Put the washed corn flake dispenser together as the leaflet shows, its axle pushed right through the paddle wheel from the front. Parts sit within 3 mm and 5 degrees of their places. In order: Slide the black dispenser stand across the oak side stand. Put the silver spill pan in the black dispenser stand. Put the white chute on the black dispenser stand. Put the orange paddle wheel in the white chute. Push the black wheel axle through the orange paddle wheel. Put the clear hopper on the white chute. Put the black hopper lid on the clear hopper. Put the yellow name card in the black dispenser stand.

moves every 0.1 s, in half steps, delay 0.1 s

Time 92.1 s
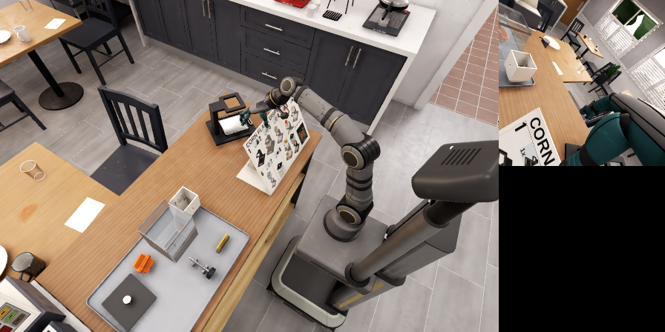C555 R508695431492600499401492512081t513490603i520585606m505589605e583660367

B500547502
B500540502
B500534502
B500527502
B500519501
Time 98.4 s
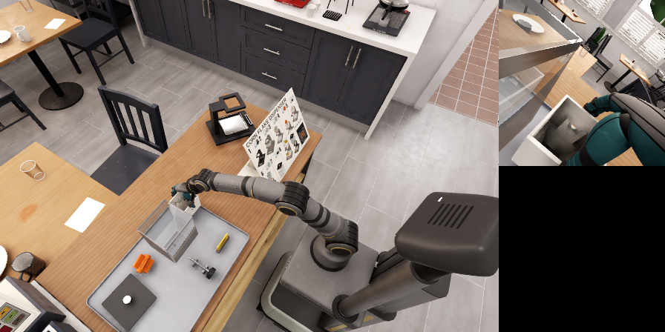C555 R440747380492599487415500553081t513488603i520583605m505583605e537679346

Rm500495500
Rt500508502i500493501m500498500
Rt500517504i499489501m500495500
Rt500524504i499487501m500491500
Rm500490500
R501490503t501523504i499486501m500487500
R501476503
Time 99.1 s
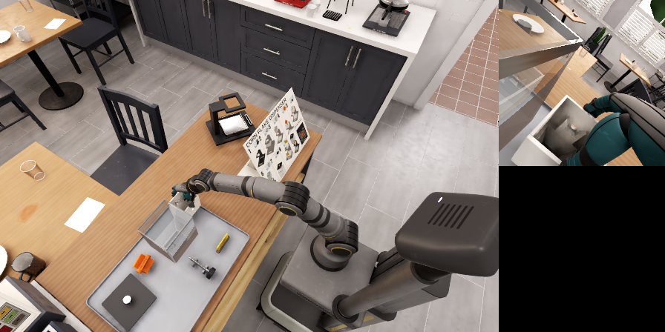C555 R440747380492599487415500553077t512492604i520582605m505582605e537678346

R501458503m500487499
R502442501
R502436501
R502440501
R502456501
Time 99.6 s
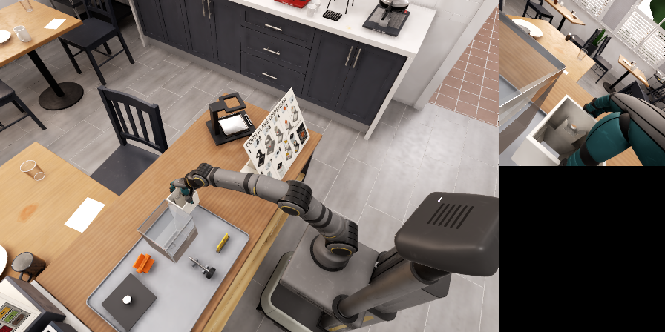C555 R440736380492599487415500553079t513490603i520581605m505581605e539676345

hold
R499488502
hold
hold
R502498501
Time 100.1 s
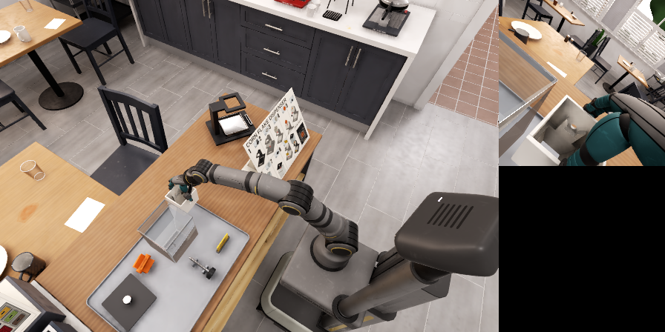C555 R440733380492599487415500553079t513490603i520581605m505581605e539676345

R505494503
R518476512500502500500
R535452523500506500500
R552426537500510500500
R565410543500512500500
R572400550500512500500
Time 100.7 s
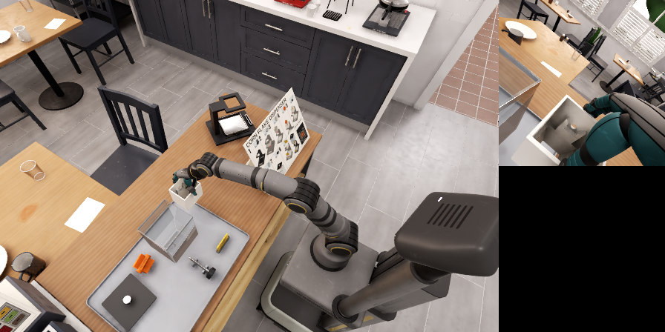C555 R447723385491599487418500557079t513490603i520581605m505581605e545671345

R577398551498514499500
R576394552498514499500
R575394550500514500500
R576394552501514498500t500524504i500486501m500488500
R576396552501514498500
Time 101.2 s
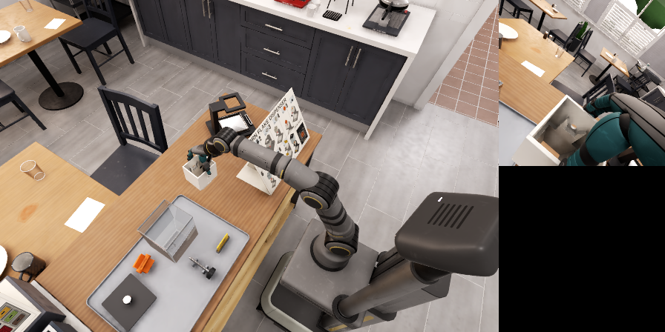C555 R463701396490599488424500565078t513490603i520581605m505581605e556664345

R576396552501514498500
R574396551500514500500
R574398551498514499500
R572402547498514499500
R562416541500512500500
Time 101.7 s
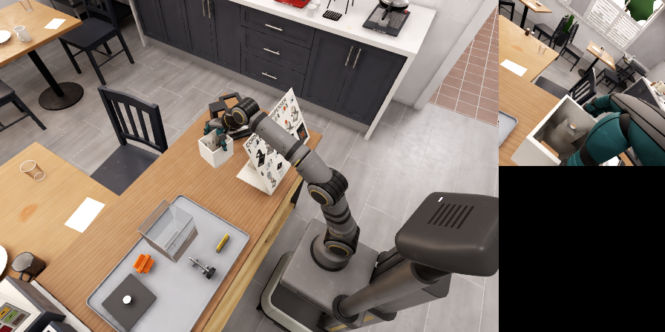C555 R479679406489599489431501572078t512491604i521582605m505582606e559663348

R548434532500508500500
R528460519
R512480510
hold
hold
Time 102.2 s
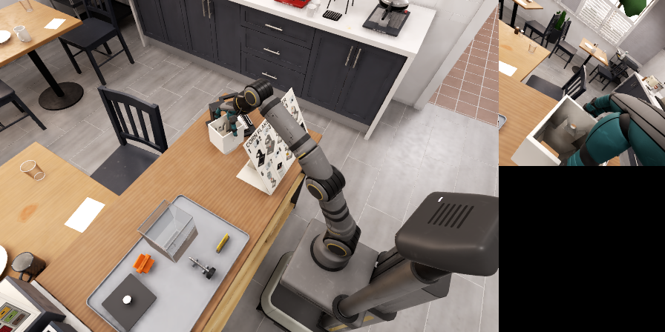C555 R486670411489599489434501575078t512491604i521581605m505582606e559665351

R502498501
hold
B500499500
B500494500
B499486500
B499478500
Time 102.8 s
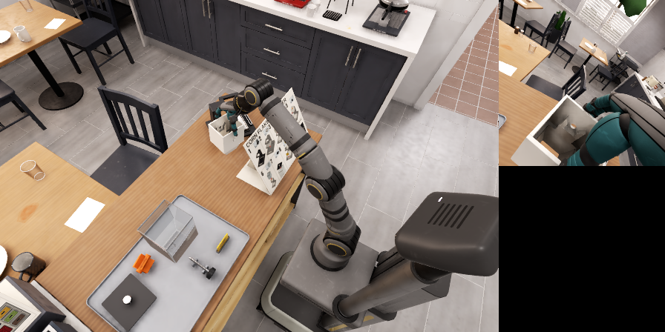C555 R486670411489599489434501575078t512491604i521582605m505582606e560665354

B499470499
B499463499
B498457499
Rt501522503 B498452499
B497446499
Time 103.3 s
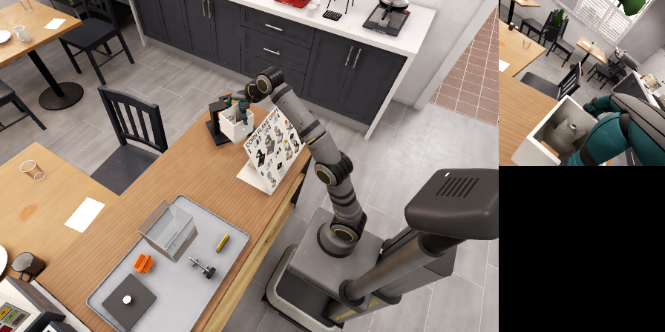C555 R497670428489599489434501575078t512491604i521581605m505582606e572665371

B497441499
B497436499
B497433499
B497430499
B497428499
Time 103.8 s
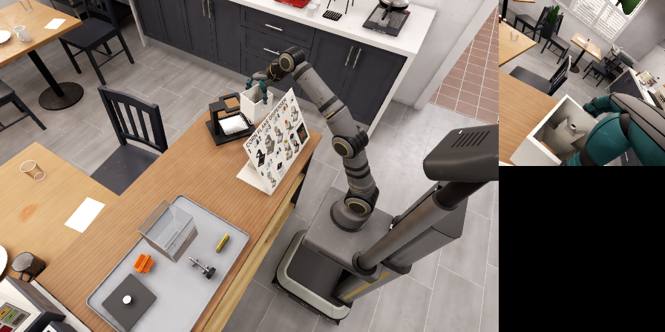C555 R516670456489599489434501575077t513492604i521581605m505581606e591665399

B497427499
B497427499
B497427499
B497428499
B497431498
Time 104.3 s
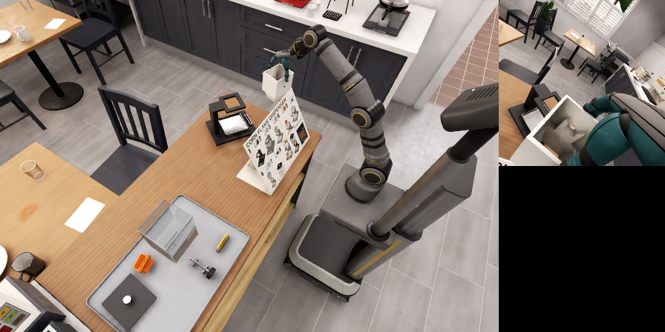C555 R539670488489599489434501575077t513492604i521581605m505581606e613665431

B497434498
Rt502521503 B497437499
B498441499
B498446499
B498452499
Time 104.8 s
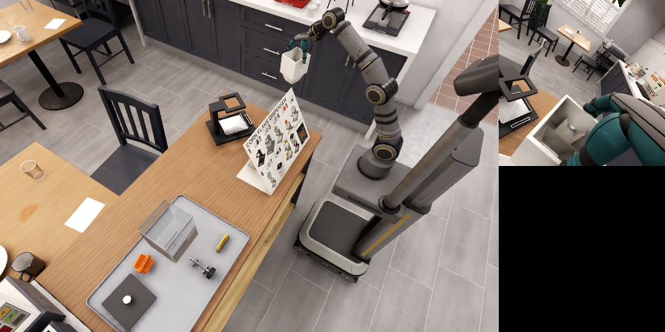C555 R559670517488599489435501576077t514492604i521581605m505581606e632665459

B498458500
B498465500
B499472499
B499479499
B500487500
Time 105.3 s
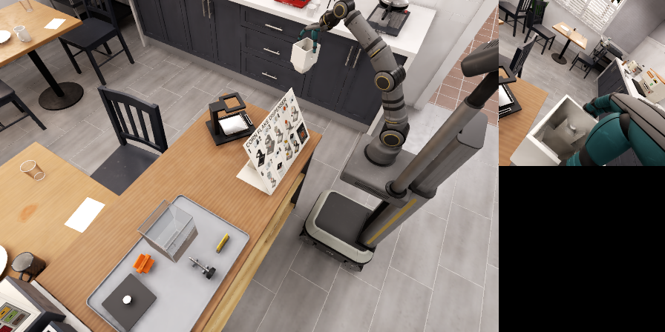C555 R570670533488599489435501576077t514492604i521581605m505581606e642665473

B500494500
B500497503
B500495509
Rt500521503 B500491516
B500486522
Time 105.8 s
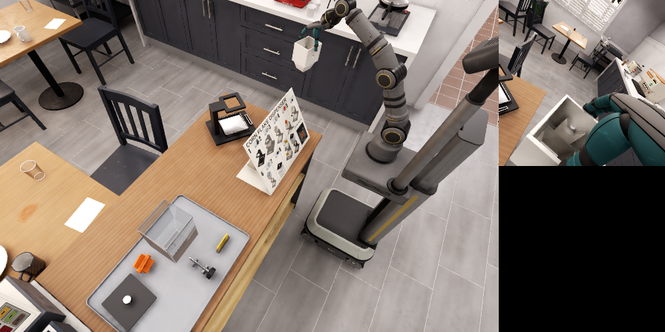C555 R570670534489599489434501575077t514492604i521581605m505581606e643665475

B500482529
B501478536
B501474543
B501471549
B502467554
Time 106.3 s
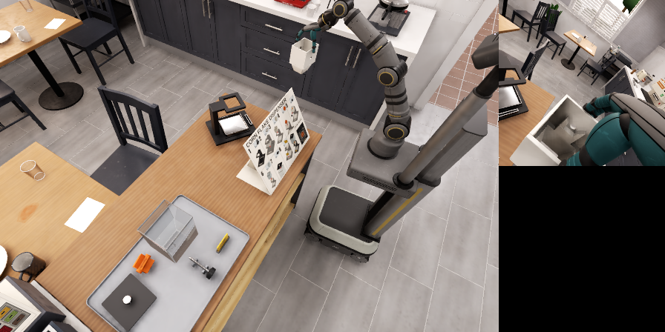C555 R566670529490599488425501566077t513492604i521581605m505581606e646665480

B502464559
B502461564
B502458569
Rt499520503 B503455573
B503453576
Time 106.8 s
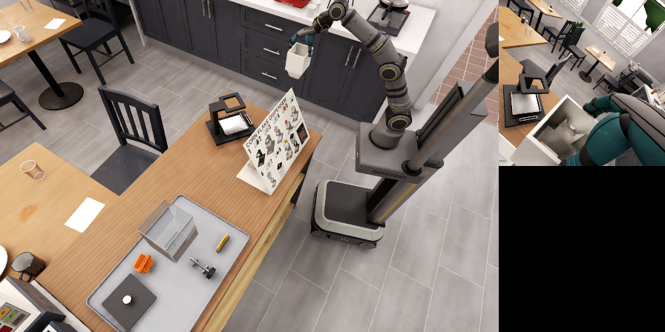C555 R559670518493599486411501546077t513492604i521581605m505581606e648665490

B504452579
B504451582
B504449584
B504448585
B504448586
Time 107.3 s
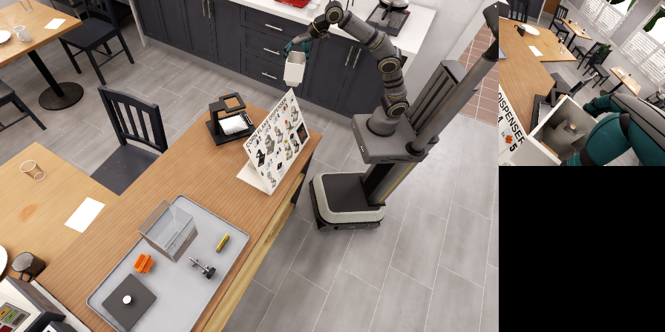C555 R554670503498599485402501518077t512492604i521581605m505581606e648665503

B504448586
B504448586
B504448585
R497500501 B504449584
B504450581
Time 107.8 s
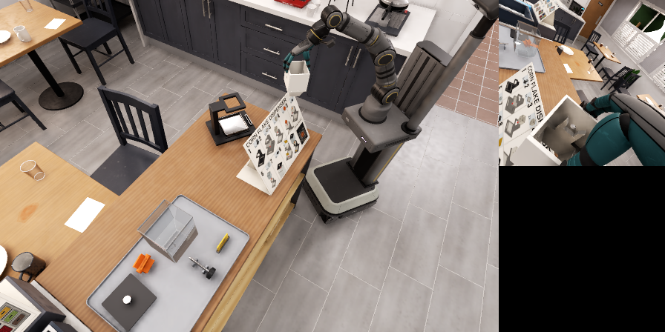C555 R554670486503599485401501486077t512492604i521581605m505581606e643665515

B504452579
Rt501520503 B503454576
B503457572
Ri498485500 B502459567
B502462563
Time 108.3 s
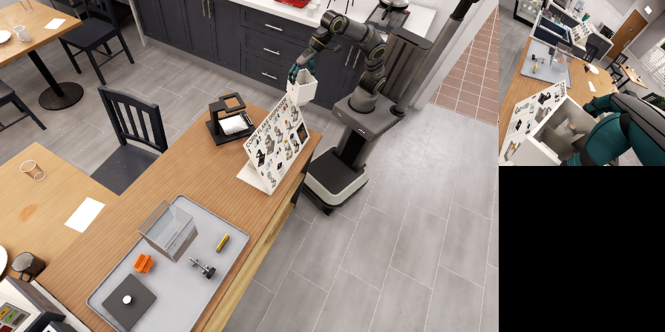C555 R559670471507599486409501459077t512492604i521581605m505581606e636665524

B502464558
B502468553
B501471547
B501475541
B501479535
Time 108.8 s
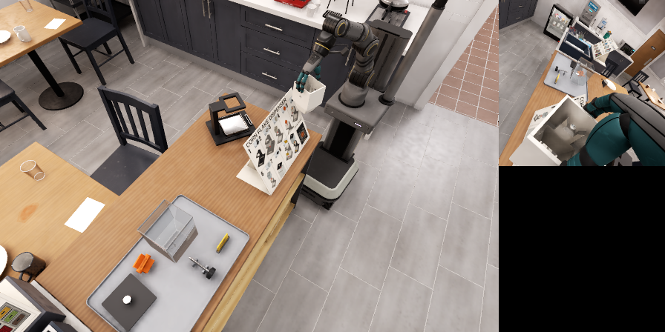C555 R564670462510599488419501442077t512491604i520580605m505581606e630665529

B501483528
B500487521
B500491514
B500496507
B501495502
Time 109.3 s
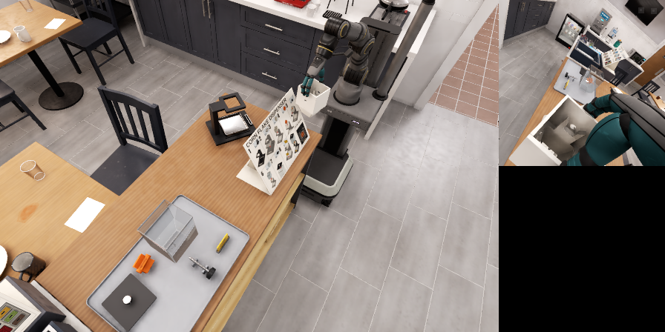C555 R567670459511599488424501435077t512491604i520580605m505581606e627665530

B502485500
B504470500
B506457500
B507447500
B508443500
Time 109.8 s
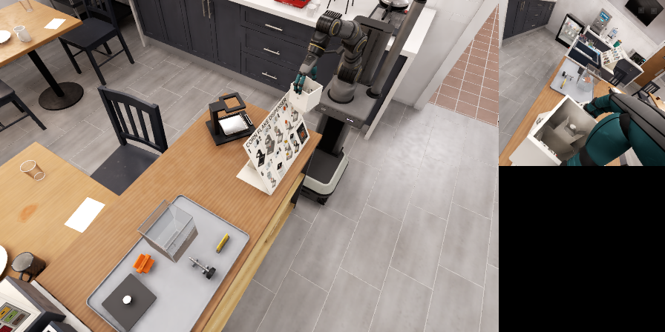C555 R554670464511599489424501435077t513491604i520580605m505581606e611665538

B508443500
B507447500
B506455500
B505468500
B503483500
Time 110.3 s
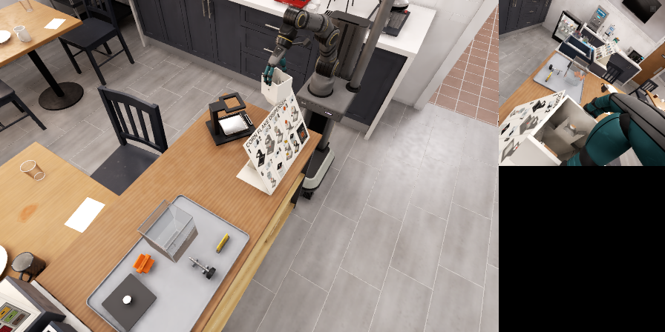C555 R528670476511599488424501435077t513491604i520580605m505581606e588665548

hold
hold
hold
hold
hold
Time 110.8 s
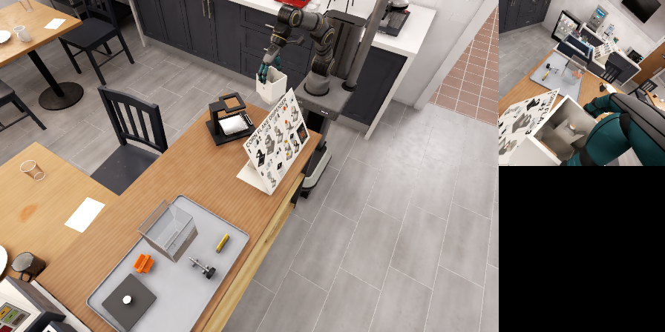C555 R527670477511599489424501435077t513491604i520580605m505581606e587665549

hold
R496500502
R478512515500504500500
R457526532500508500500
R434542550500514500500
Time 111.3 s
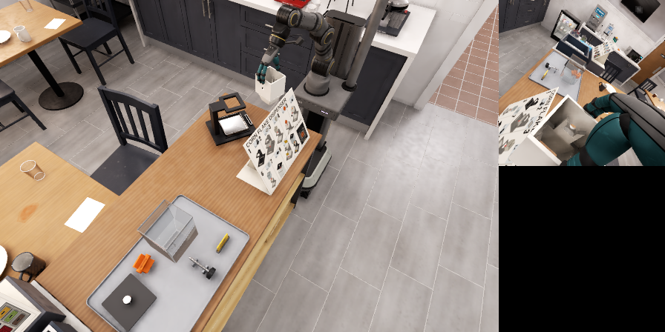C555 R524672479510599488423501436077t513491604i520580605m505581606e587664550

R419552561500516500500
R408558566500518500500i500486501
R406562570503520499500
R405562571503520499500
R405562571502520501500
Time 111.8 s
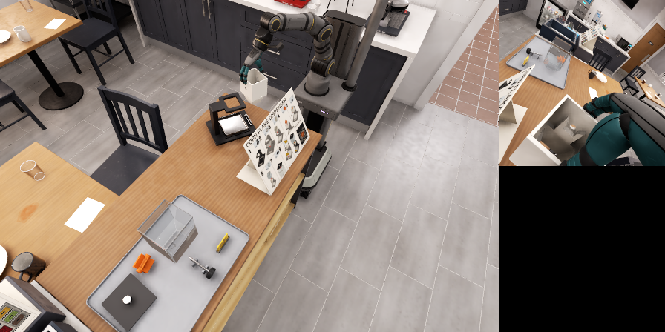C555 R505684493509599488415501447077t513491604i520581605m505581606e585663554

R406560570500520500500
R411556566500518500500
R422548556502516501500
R439538546502512501500
R462522528
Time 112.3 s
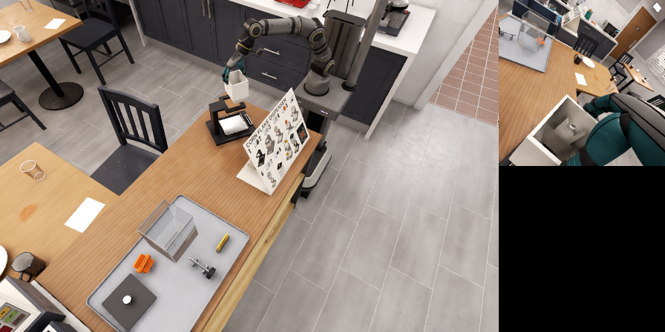C555 R488696506508599487409501458077t513491604i520581605m505581606e578666554

R482510512500504500500
R495502504
hold
hold
hold
R499508497502500504500
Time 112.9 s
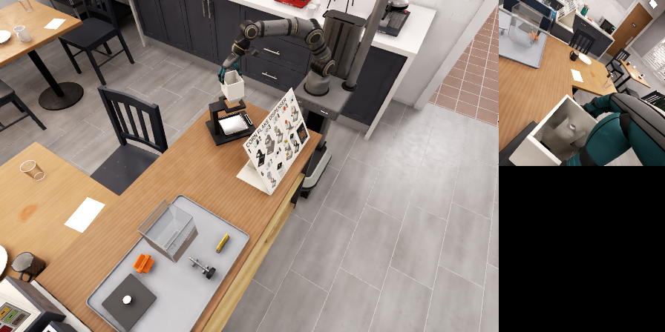C555 R485697508507599487409501459077t513491604i520581605m505581606e577667554

R499520497504500505500
R499534497503500507500
R499542497t501519503i499485501m499488499
R498546499501500503500
R500546500
